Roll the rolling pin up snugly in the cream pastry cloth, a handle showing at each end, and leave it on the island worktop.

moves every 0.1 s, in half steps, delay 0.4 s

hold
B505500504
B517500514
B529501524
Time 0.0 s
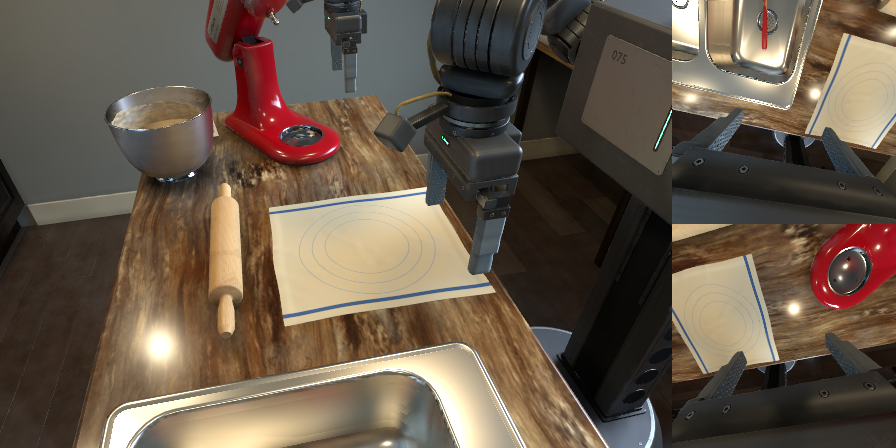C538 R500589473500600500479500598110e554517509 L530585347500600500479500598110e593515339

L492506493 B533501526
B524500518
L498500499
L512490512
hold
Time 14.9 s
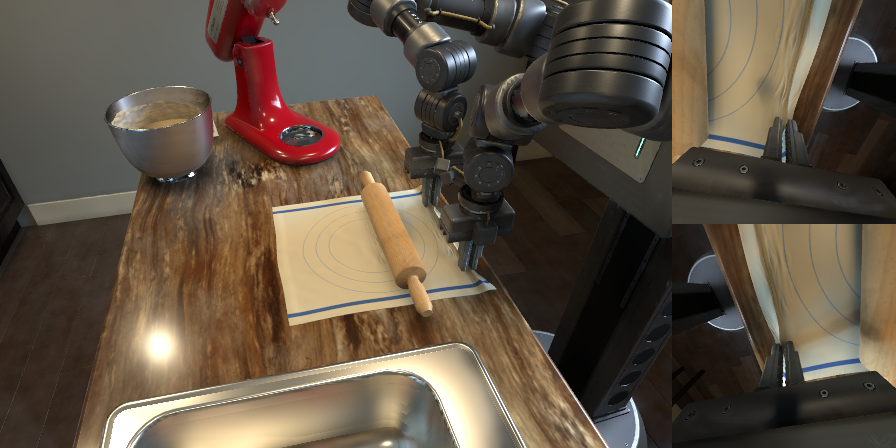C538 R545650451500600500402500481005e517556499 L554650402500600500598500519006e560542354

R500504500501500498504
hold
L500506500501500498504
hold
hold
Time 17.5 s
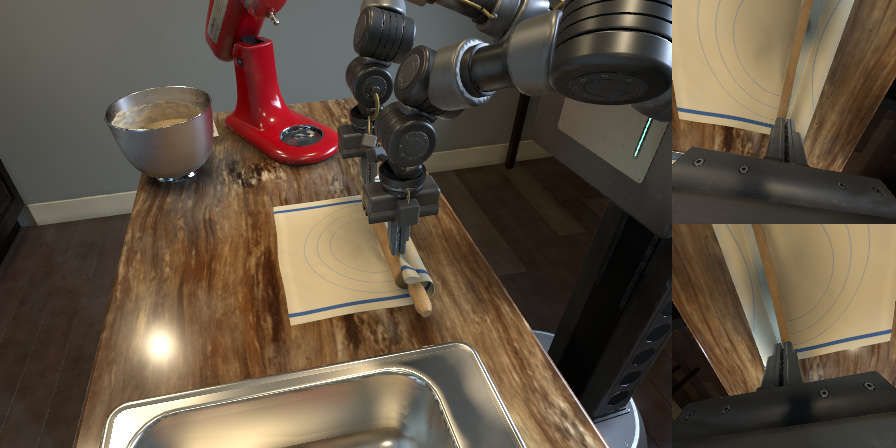C538 R511634445501600500402501481002e521543502 L521634396500600500598500519002e563536356

hold
R496498498501494498540 L496498498501506498540
R493496497499490497540 L492496499501510498540
R490496498499486497540 L490496498502514496540
R489496500500484496540 L491496496502516496540
R492498508499478493540 L496498489502522494540
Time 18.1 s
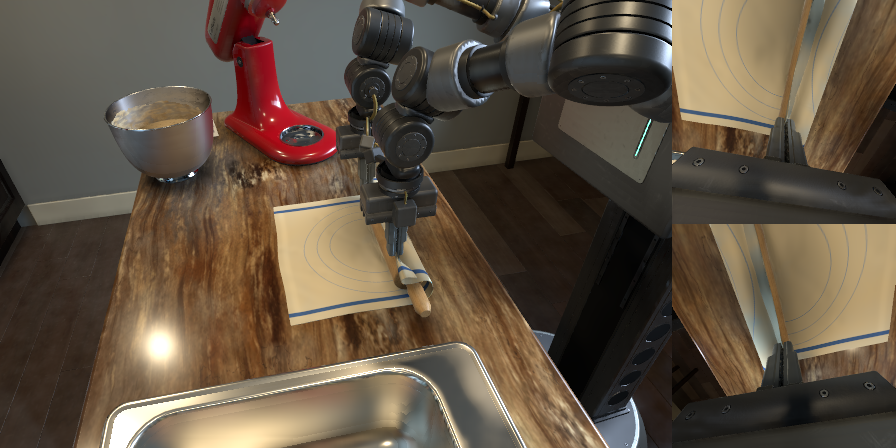C538 R511635445500600500402500481002e521543502 L520635396500600500598500519002e562536357

R495498517499472493540 L501498483505528493540
R498498525499468493531 L508498475505530493532
R501498529499468491500 L512498472503532493500
R502500531498466490500e504492517 L515500470504534491500e503502482
R502500531498466490500 L515500470504534491500e502504479
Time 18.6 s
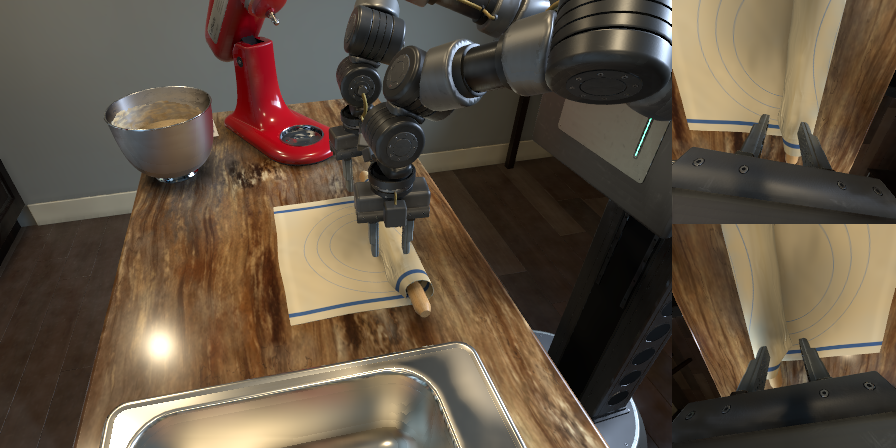C538 R508634445504600500405504468049e521543501 L518634395503600501600497505048e562536358

R502498531499468491500 L513500471506534492500e502506479
R503498529499468491500 L513498471505532493500e501506483
R502500525499474493500 L510500476502528494500e501504487
R501500518500480496500 L509500484502520494500
R500500511 L504500491502510496500
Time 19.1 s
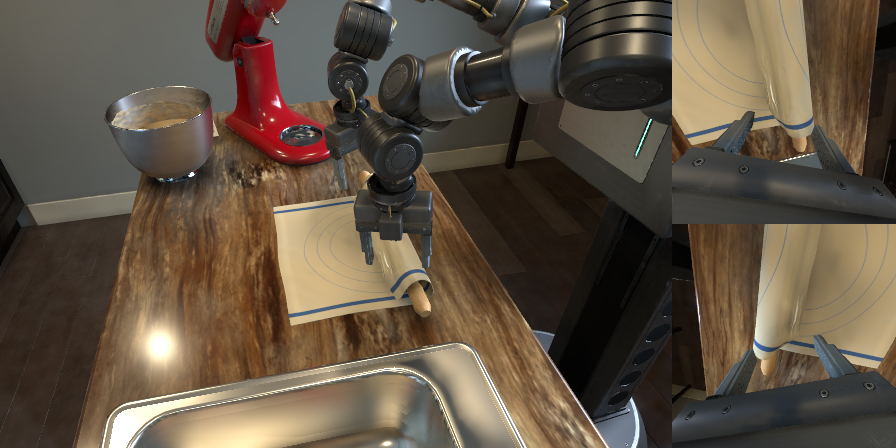C538 R508634452512599500420510441080e522542506 L521634387511599503596490476080e563536353

hold
R500500500500500500500
hold
R502504501 L502504501
R504522500 L504522502
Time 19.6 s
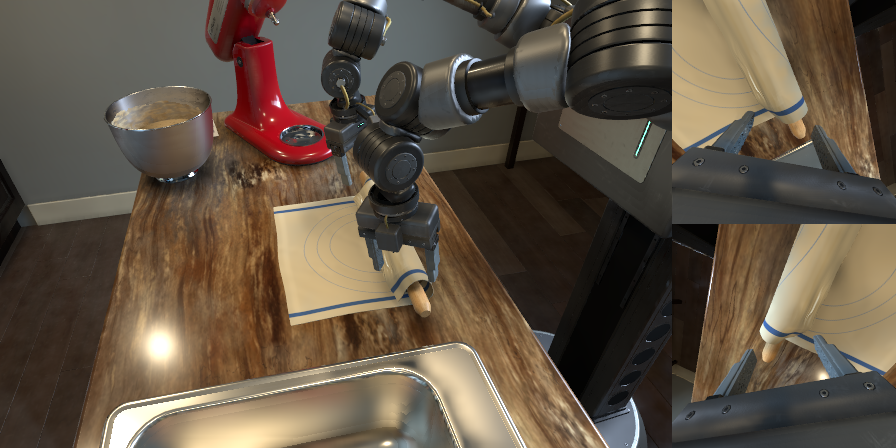C538 R508633458517598503434514426080e522541508 L523633382517598503589486456080e563537351

R506542501 L508544501
R508552501500498500500 L508554501500502500500e485544485
R508550501500496500500 L508550501500504500500e487540486
R510542498498488499500 L509540504502512501500e490530493
R508532497496480498500 L507532505504520502500
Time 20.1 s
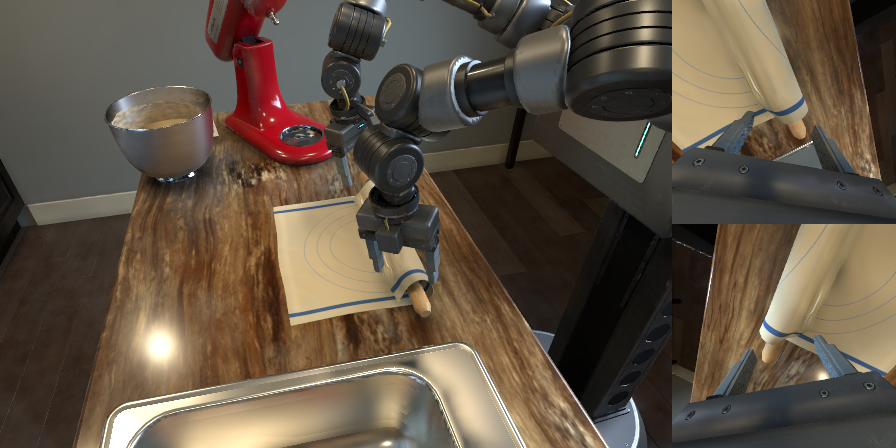C538 R509635458517598503434514426080e522542508 L524635382517599503589486456080e563538350

R497520497496484500500 L497520503502516501500
R483508495497492501500 L481508498502508501500
R470500494 L469498495e491514511
R464494493 L464494493500502500500e490516513
R460490492 L462490492e491510520
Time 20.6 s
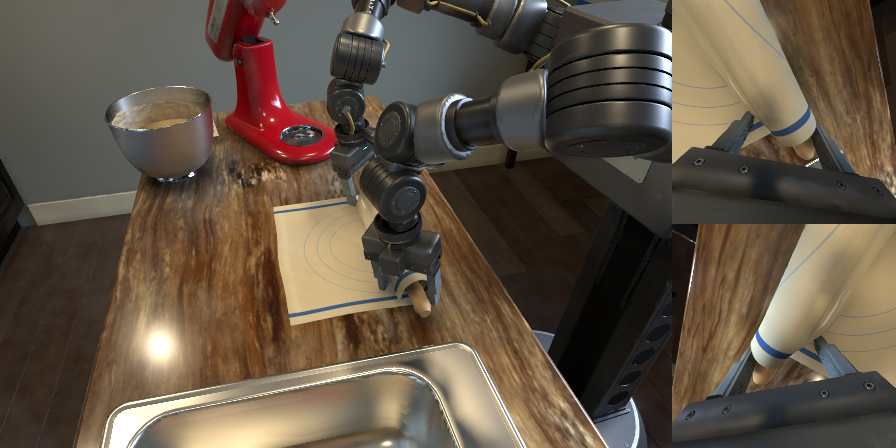C538 R511647458518598503440513421080e519549507 L526647383517598503585487448080e560547348

R460488492 L462488492e492508525
R459488493 L457486493e492512525
R456488492 L456490492499498502500e490518524
R446496490499506508500e495512481 L446498490497494512500
R435504489500510515500e493522486 L435504485495490522500
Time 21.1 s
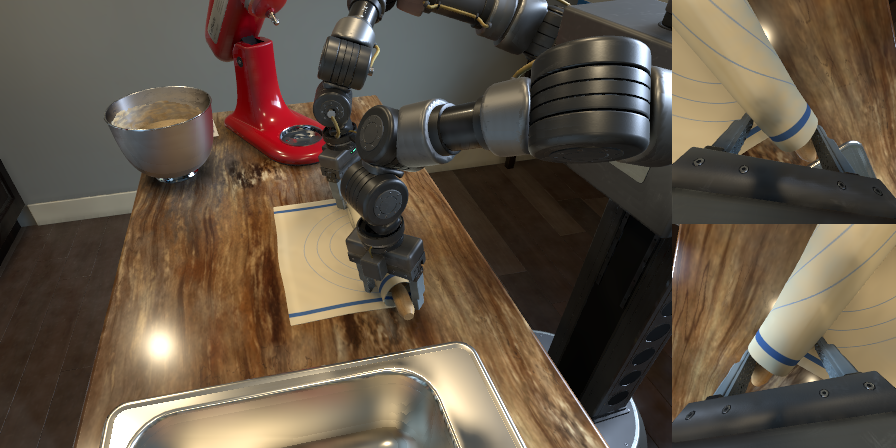C538 R503647456517598503443512419080e519550503 L518647382517598503582487445080e557550352

R426508490498512519500 L425504483494488530500
R422504488498510521500 L421502481492490534500
R421502486497506523500 L420500483494494534500
R422498484496502524500 L421498486494498534500
R420498483494500524500e496522483 L419496485494498534500e494524493
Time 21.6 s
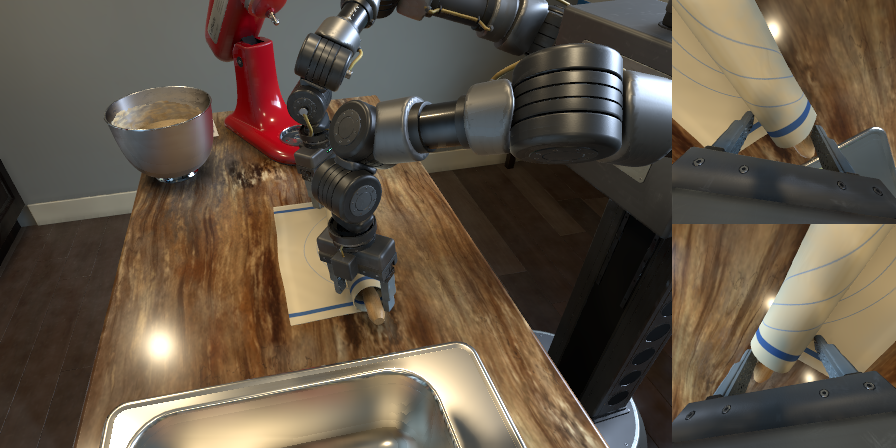C538 R490645454513599502440509421080e518552498 L505645379510600502585493448080e555553357

R421498486495500522500 L419496485494500534500e496524494
R429498487497500518500 L428496484494500528500
R438496488498500514500 L438494488495500522500
R452496490 L451494492498500514500
R464496493498500504500e498524469 L464496493e491528520
